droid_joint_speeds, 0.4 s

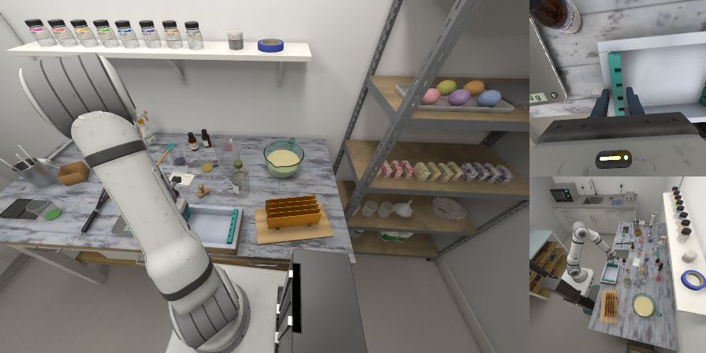R joints 49 27 132 0 20 39, 311 -291 76, 0 0 -100, -100 -3 0, 31. Torso joints 605. Base. Head -84 47. Camera -68 70 757, 7 -68 -73, -99 -11 0

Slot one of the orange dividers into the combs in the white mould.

[0.00, -0.07, 0.01, 0.00, 0.07, 0.00, 0.72, 0.001, 0.000, 0.000, 0.000, 0.00, 0.00]
